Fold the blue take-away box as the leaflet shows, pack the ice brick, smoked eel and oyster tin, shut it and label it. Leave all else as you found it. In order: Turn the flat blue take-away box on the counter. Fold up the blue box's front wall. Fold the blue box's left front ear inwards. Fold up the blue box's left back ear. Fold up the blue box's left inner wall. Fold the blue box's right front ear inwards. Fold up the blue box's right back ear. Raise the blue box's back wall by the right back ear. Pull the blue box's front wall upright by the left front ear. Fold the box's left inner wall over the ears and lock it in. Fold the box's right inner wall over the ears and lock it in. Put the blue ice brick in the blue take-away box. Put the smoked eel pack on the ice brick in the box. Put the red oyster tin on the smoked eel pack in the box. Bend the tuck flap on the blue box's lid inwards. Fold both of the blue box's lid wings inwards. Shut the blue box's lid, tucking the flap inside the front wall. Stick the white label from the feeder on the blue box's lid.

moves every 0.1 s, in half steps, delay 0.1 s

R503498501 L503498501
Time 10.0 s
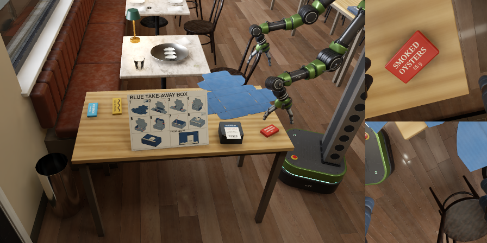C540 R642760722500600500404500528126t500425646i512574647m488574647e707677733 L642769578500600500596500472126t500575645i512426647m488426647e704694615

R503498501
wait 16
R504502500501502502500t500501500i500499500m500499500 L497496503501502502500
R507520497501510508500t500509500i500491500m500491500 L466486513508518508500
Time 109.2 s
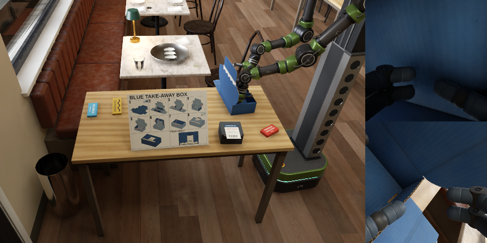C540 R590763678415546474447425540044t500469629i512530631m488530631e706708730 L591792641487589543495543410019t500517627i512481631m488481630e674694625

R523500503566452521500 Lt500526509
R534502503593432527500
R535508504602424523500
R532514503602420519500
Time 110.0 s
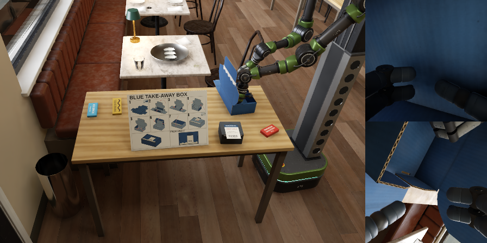C540 R599766679432562462476431431044t500469629i512530631m488530630e706708732 L591792641487589543495543410020t500518627i512481631m488481630e674694625

R491542500577398490500 Lt500526509
R491560500561408489500
R489576496544424490500
R489570479525452493500 Lt500526510
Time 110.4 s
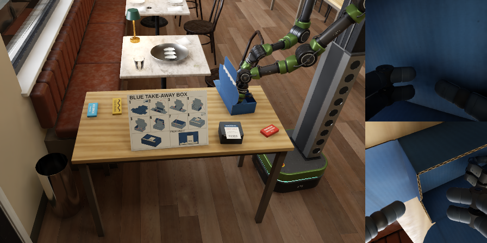C540 R598775679458582460520466408044t500469629i512530631m488530630e699708728 L591792641487589543495543410020t500518627i512481631m488481630e674694625

R488548457
R490524448504492498500
R494508450
R498502466
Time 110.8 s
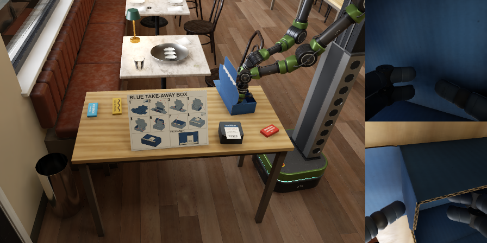C540 R597782673466585461534473410044t500469629i512530631m488530630e693708724 L591792641487589543495543410020t500518627i512481631m488481630e674694625

R498498486
R498478516
R492456547
R471440578496498495500
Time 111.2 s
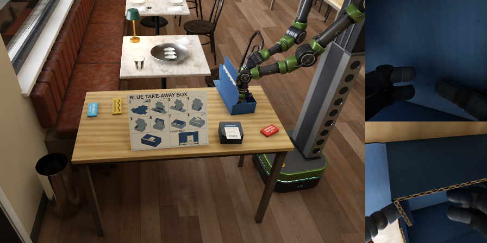C540 R597780671466585461534472410044t500469629i512530631m488530630e691708722 L591792641487589543495543410020t500518627i512481631m488481630e674694625

R444436601490496493500
R420450616487494490500
R408470623485492491500
R403494628487492490500
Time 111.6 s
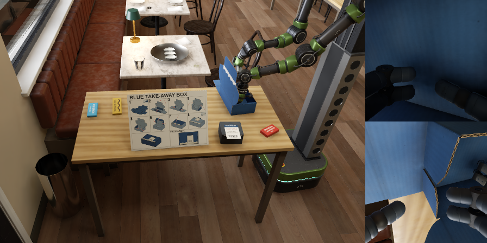C540 R589771688470584455535466413044t500469629i512530631m488530630e693708725 L591792641487589543495543410020t500518627i512481631m488481630e674694625

R407508622488494492500
R434512588491496495500
R464508548
hold
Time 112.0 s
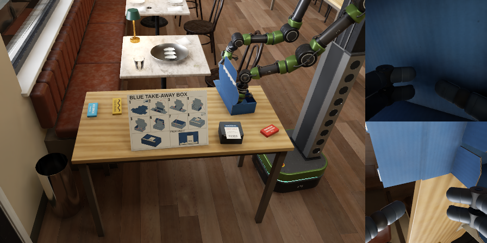C540 R576771706475582448537458417044t500469629i512530631m488530630e681707726 L591792641488589543495543410020t500518627i512481631m488481630e674694625

R496502502
hold
hold
hold
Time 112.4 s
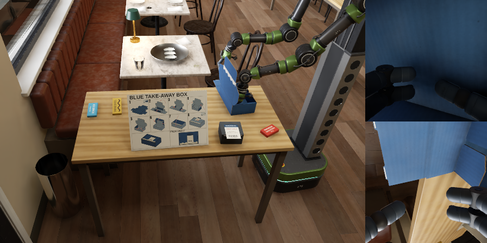C540 R575771707475582448537458417044t500469629i512530631m488530630e680706727 L591792641487589543495543410020t500518627i512481631m488481630e674694625

hold
R497504497
hold
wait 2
R503472466513506510500
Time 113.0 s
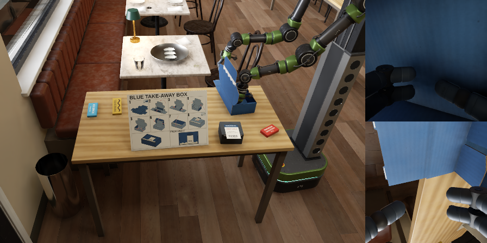C540 R575772707475582448537458417044t500469629i512530631m488530630e680706727 L591792641487589543495543410020t500518627i512481631m488481630e674694625

R507442436525514522500
R497428409535520530500
R482434405534522533500
R459456422526516526500
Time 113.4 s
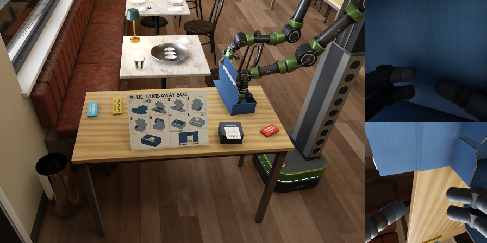C540 R576765700465584459535471411044t500469629i512530631m488530630e685707725 L591792641487589543495543410020t500518627i512481631m488481630e674694625

R444478446
R433494466
R435502476
R452502484
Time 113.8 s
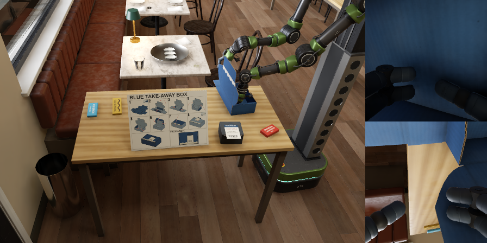C540 R568759689453584472530486406044t500469629i512530631m488530630e679706720 L591792641487589543495543410020t500518627i512481631m488481630e674694625

R480502494
R525504511
R561510530497498499500
R571530556488494488500m500501501
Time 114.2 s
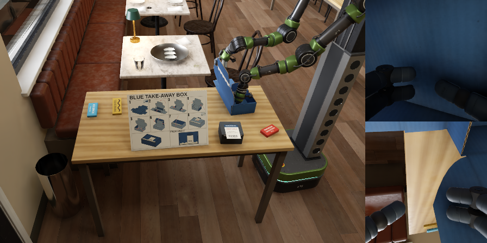C540 R563759688453584472531486406044t500469629i512530631m488530630e675704718 L591792641488589543495543410020t500518627i512481631m488481630e674694625

R555548576475486478500
R530564589467480469500
R513570590464478468500
R502552565474484474500
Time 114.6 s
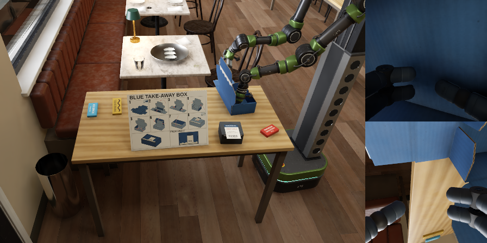C540 R574765699464584460534472410044t500469629i512530631m488530631e683707724 L591792641487589543495543410020t500518627i512481631m488481630e674694625

hold
R500510511
R500502500
hold
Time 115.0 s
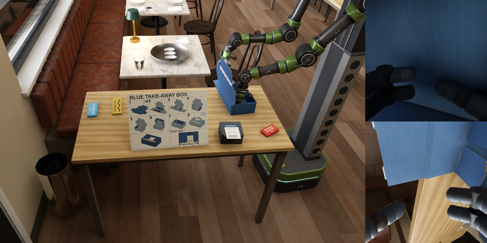C540 R575772707476582448537458417045t500469629i512530631m488530631e680706726 L591792641488589543495543410020t500518627i512481631m488481630e674694625

hold
R486546513496498495500
R478590525492496491500
R473626529488494488500
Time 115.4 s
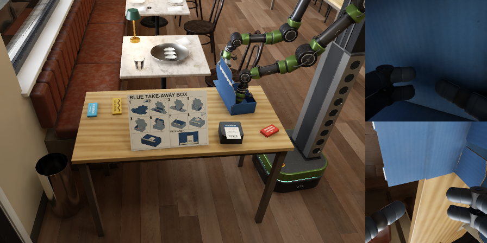C540 R575773707476582448537458417045t500469629i512530631m488530631e679706727 L591792641487589543495543410020t500518627i512481631m488481630e674694625

R479630516486494489500
R494596481490496491500 Lt500525510
R509550450496498495500
R514502448
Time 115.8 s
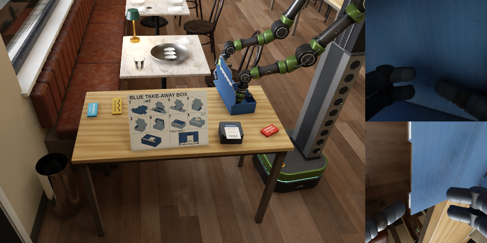C540 R571792710483579441537449422045t500469629i512530631m488530631e664701728 L591792641488589543495543410020t500518627i512481631m488481630e674695625

R509470466t500503500i500497500m500497499
R503446481t500503499i500498499
R499432487t500507497i500495498m500495498
R501418478504500500500t500510495i500493497m500493497
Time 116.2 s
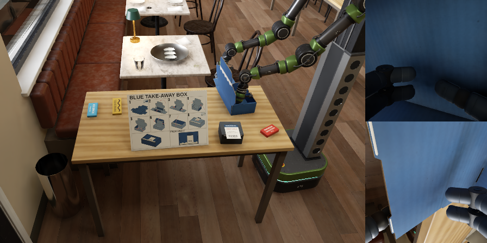C540 R573790703484579441536449422041t500470629i512528631m488529630e667703726 L591792641487589543495543410020t500518627i512481631m488481630e674694625

R502410464507502501500t500510496i500493498m500493498
R508408448512504501500i500495498m500494498
R510414439514506503500t500503499i500498500m500498500
R512426432517506504500t500502499i500499500m500499500
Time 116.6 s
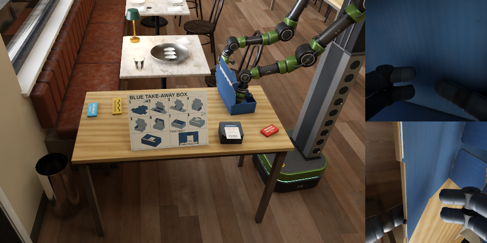C540 R574776699483581444536452420025t500480625i512521628m488521628e673705725 L591792641488589543495543410020t500518627i512481631m488481630e674694625

R510440432517506504500t500503499i500498500m500499500
R506462449514506503500t500509497i500492498m500492498
Ri500492499
R500494489t500508498i500493499m500492499
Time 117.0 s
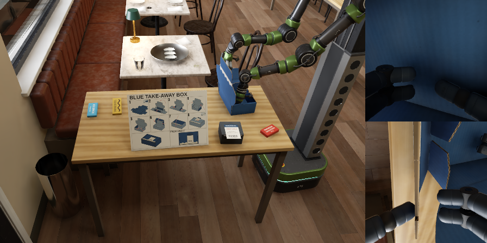C540 R576765689479586452534461414019t500483625i512519627m488519628e676705722 L591792641487589543495543410020t500518627i512481631m488481630e674694625

Rt500504500i500495500
Rt500504500i500496500m500496500
Ri500496500m500497500
Rt500506498i500495499m500494499
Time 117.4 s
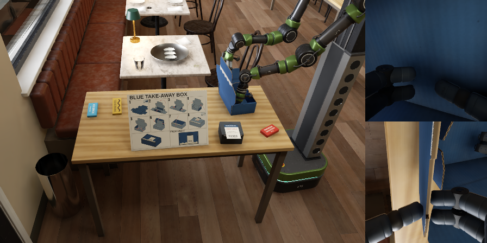C540 R576764687479586454533462414005t500489624i512511627m488511627e676705721 L591792641488589543495543410020t500518627i512481631m488481630e674694625

Rt500506498i500495499
Ri500495499m500495500
R499500492503500501500t500506499i500494499m500496500
R503492466514504507500t500506498i500493498m500495499
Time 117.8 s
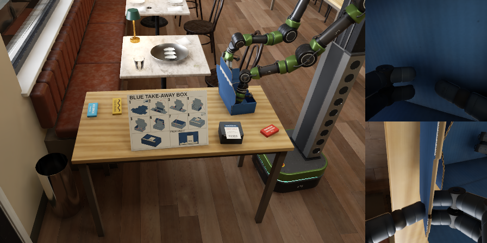C540 R576764687479586454533462414000t500492624i512509627m488507627e676705721 L591792641487589543495543410020t500518627i512481631m488481630e674694625

R507482436525510513500t500507497
R509484426532514514500i500492497m500494498
R508492438533514512500t500507497m500494497
R500510474531510502500m500493496
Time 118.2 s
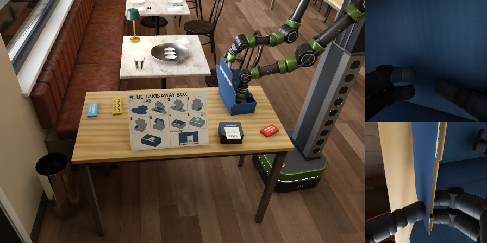C540 R577761681473589464531473409000t500493625i512508628m488507628e677705718 L591792641487589543495543410020t500518627i512481631m488481630e674694625

R492530508527508492500m500492496
R487556530525508491500
R486578532523508497500
R490586526522508501500
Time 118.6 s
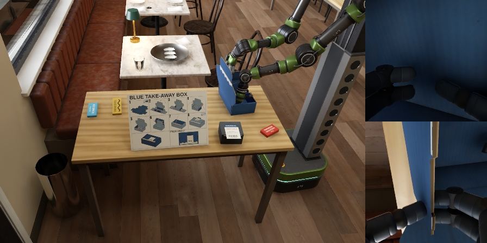C540 R577764680472594481526488404000t500493625i512507628m488509629e673703714 L591792641487589543495543410020t500518627i512481631m488481630e674694625

R492578517519506503500t500508496m500489493
R492554508
R495528502
R492494506492500497500
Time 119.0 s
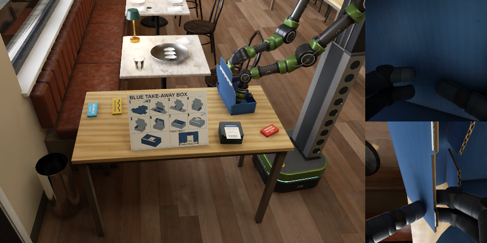C540 R577776684470595493523500403000t500491625i512507629m488510631e670702711 L591792641487589543495543410020t500518627i512481631m488481630e674694625

R491470515481496495500t500507497i500495497m500491494
R487460525471492498500t500502499i500498499m500497498
R488464532467490499500t500499500i500501500m500501501
R487474536469492503500t500497500i500503500m500503501
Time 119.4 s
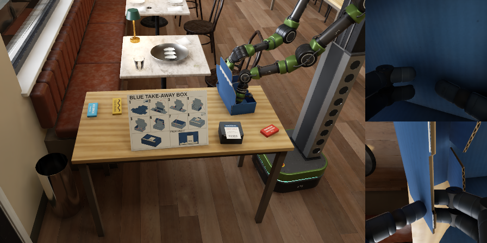C540 R576773687472595485525493403000t500492626i512507629m488509630e672703714 L591792641487589543495543410020t500518627i512481631m488481630e674694625

R487484536474492505500t500496500i500504500m500505501
R489484529t500495500i500505500m500506500
R492476521493498503500t500487502i500514501m500513500
R494454516t500482503i500518501m500517500
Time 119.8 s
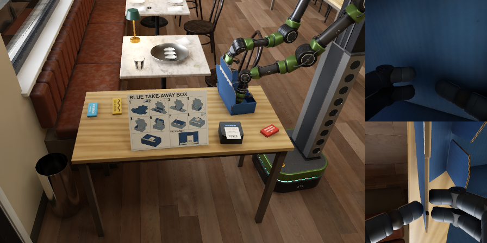C540 R574769692471591469530478407007t500488626i512511630m488513631e676705720 L591792641487589543495543410020t500518627i512481631m488481630e674694625

R495438513t500485503i500516501
R495446509
Rt500496501
hold
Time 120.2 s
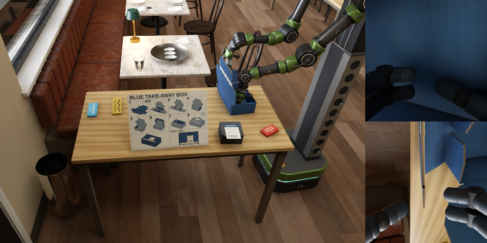C540 R574760695470590468530477407041t500471629i512528631m488529631e677705721 L591792641487589543495543410020t500518627i512481631m488481630e674694625

hold
hold
R507512541486494497500
R517528580472488497500
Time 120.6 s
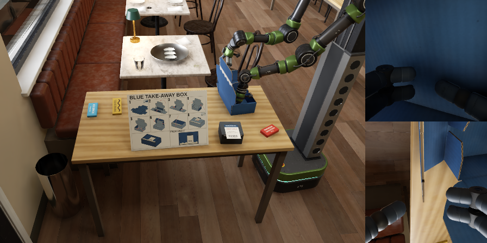C540 R573759695470590469530478407044t500469629i512530631m488530631e677705721 L591792641487589543495543410020t500518627i512481631m488481630e674694625

R521556602459484496500
R515576589457482497500
R510588544461484495500
R508586492467486495500
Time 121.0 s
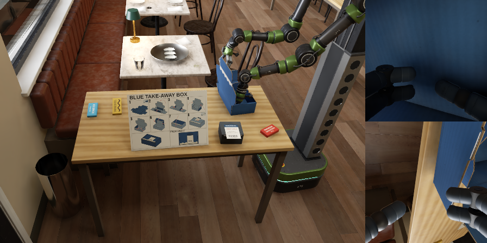C540 R577766708476583450536460416044t500469629i512530631m488530631e682707727 L591792641487589543495543410020t500518627i512481631m488481630e674694625

R511554441469486494500
R516520406466486493500
R518494387466486493500
R520490382468486492500
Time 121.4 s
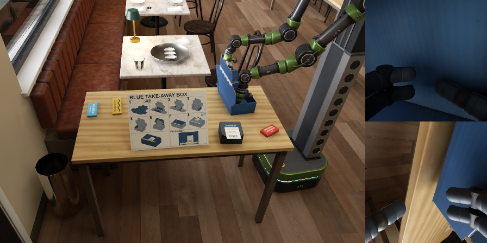C540 R579776702483572433542443429044t500469629i512530631m488530631e679706728 L591792641487589543495543410020t500518627i512481631m488481630e674694625

R524494385478490494500
R527502392490496498500
R544512406516508506500i500501500
R560522422539518514500
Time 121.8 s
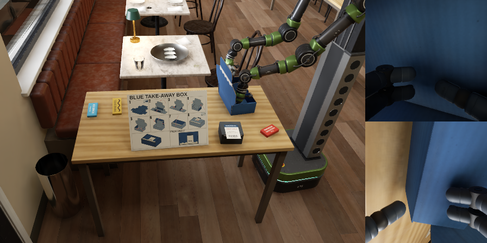C540 R583774683489562422544433440043t500469629i512529630m488530631e679706725 L591792641487589543495543410020t500518627i512481631m488481630e674694625

R552522440556528519500
R529522457568532520500
R503524472573536523500
R490530482572536521500t500504500m500496500
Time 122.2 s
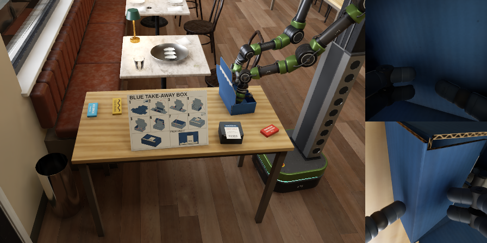C540 R591778672476579443539455420044t500469629i512530630m488530631e688707723 L591792641487589543495543410020t500518627i512481631m488481630e674694625

R485532491558530523500t500501500
R483530496541522524500t500504499i500497500m500497499
R485528500522514525500
R489524505509508525500t500505498i500495499m500499499
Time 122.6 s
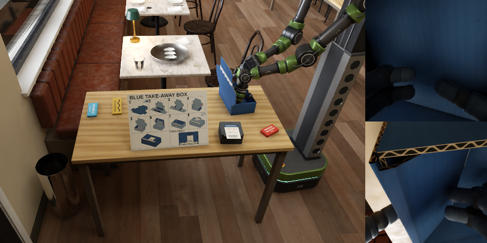C540 R589782671458588479526490404042t500470629i512531630m488527630e682706715 L591792641487589543495543410020t500518627i512481631m488481630e674694625

R492522508500502524500i500495499m500498499
R495522509494498522500t500505499i500495499
R497526508493498518500i500495500m500497500
R496530506493498514500t500505500i500495500m500497500
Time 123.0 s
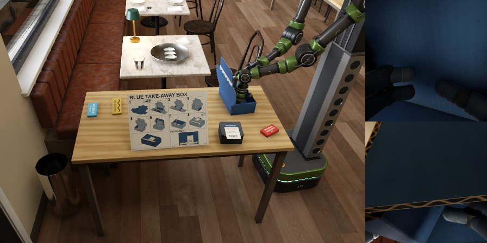C540 R588785672445582483524496403036t500473628i512527629m488525629e684706715 L591792641487589543495543410020t500518627i512481631m488481630e674694625

R497536503498500510500t500505499i500495499m500496499
R497538503502502505500t500506499i500495499m500496499
R496538500505504502500t500506498i500494499m500496499
R497536499504504500500t500506498i500494499m500496499
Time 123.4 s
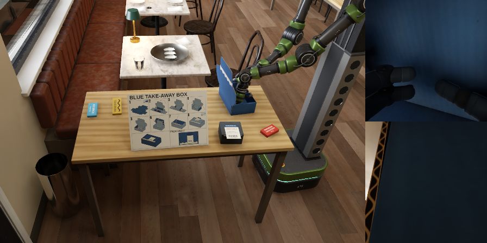C540 R587790673440578481525496403028t500478627i512524629m488521629e684706715 L591792641487589543495543410020t500518627i512481631m488481630e674694625

R497538499504504500500t500507497i500494499m500496499
R498532501503502501500
R498510501499500503500t500508498i500493499m500497500 Lt500524509
R497486503497498503500t500509497
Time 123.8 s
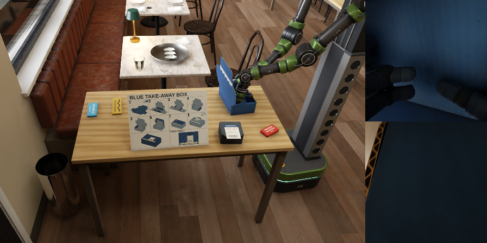C540 R587791673441579485523499403025t500478627i512523629m488518628e681705712 L591792641487589543494543410021t500519628i512481631m488481630e673694625

R496480506i500492498m500496499
R496482506t500511496i500491497m500495498
R495486504t500511495i500490496m500494498
R497494503t500511495i500489496m500493498
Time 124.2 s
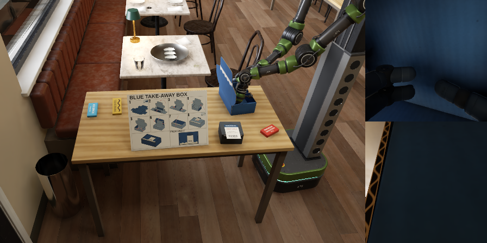C540 R587789674440579484524498403022t500480628i512522630m488517629e684706715 L591792641488589543495543410020t500518627i512481631m488481630e674695625

Rt500511494i500488495m500492497
R498498501500500500500t500511494
R498500501t500512493i500487494m500491496
Rt500513493m500490496
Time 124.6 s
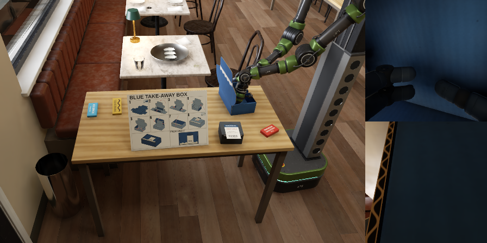C540 R587788674440578483524497403020t500482628i512521630m488517629e684706715 L591792641487589543495543410020t500518627i512481631m488481630e674694625

hold
Rt500514492i500488494m500490496
hold
Rt500514492i500488495m500490496
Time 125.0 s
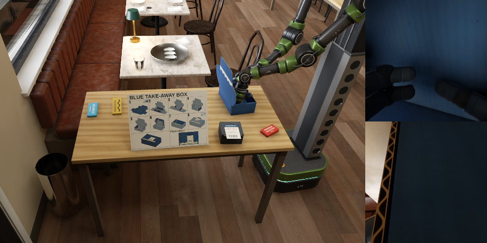C540 R587788674440578483524497403015t500484627i512517630m488514629e684706716 L591792641487589543495543410020t500518627i512481631m488481630e674694625

Rt500515491i500489495m500490496
hold
Rt500516490i500490495m500490495
R500502496t500513493i500493497m500492497
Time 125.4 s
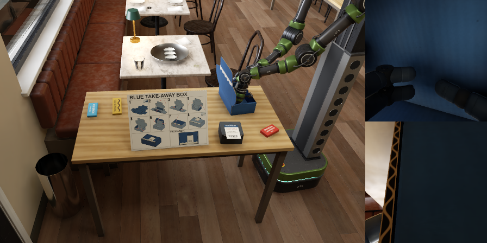C540 R587788675440578483524497403009t500486627i512512629m488511628e684706716 L591792641488589543495543410020t500518627i512481631m488481630e674694625

R500508496t500510494i500496498m500495498
R499516494t500508495i500499499m500497499
R500524496t500507497
R500534496t500506497i500500501m500498500
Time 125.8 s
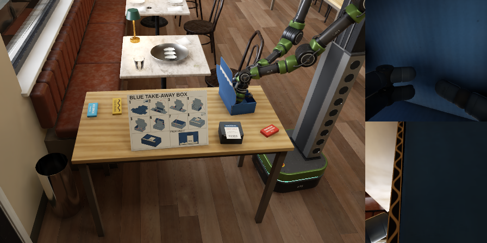C540 R586789675440578483524497403006t500487627i512510628m488510628e684706715 L591792641487589543495543410020t500518627i512481631m488481630e674694625

R500542496i500499500m500499500
R500546496t500505498 Lt500523509
R500546496m500499500
Ri500499499 Lt500522509
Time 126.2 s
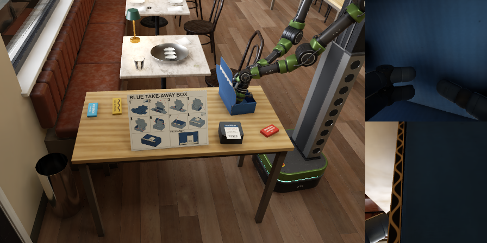C540 R586790675441579483524497403006t500487626i512510629m488510628e682706714 L591792642487589543494543410022t500520628i512481631m488481630e673694625

Lt500521509
R492506497500500500500 L492506497500500500500
hold
Rt500505498 L494508496502500499500t500520509
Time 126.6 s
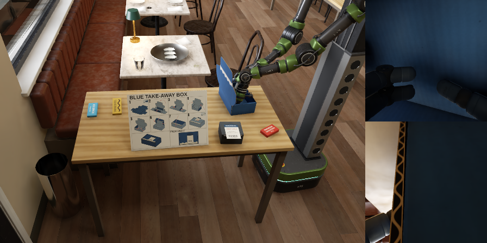C540 R587790675444581482525496403007t500486627i512510628m488510628e682706714 L591792642487589543494542410023t500520628i512481631m488481630e673694625

Rt500505499i500498500m500498500
Lt500517507
R503504497t500507497i500496498m500495498
R508498494500502511500t500512492i500491495m500491495 L504514498
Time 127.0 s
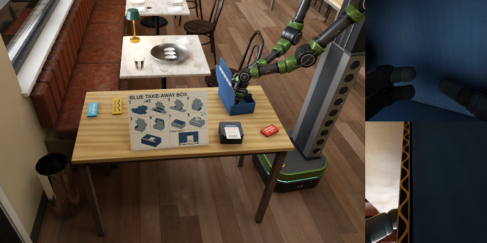C540 R586790674444581482525496403006t500488627i512511629m488511629e682706714 L589791641487590543495542410025t500523630i512481631m488481630e674695625

R514494492500504515500t500514490i500490494m500490494 Lt500515506
R515490494t500515490i500490494m500489494
R512490497t500515490i500491496m500490495 Lt500514506
R506492499
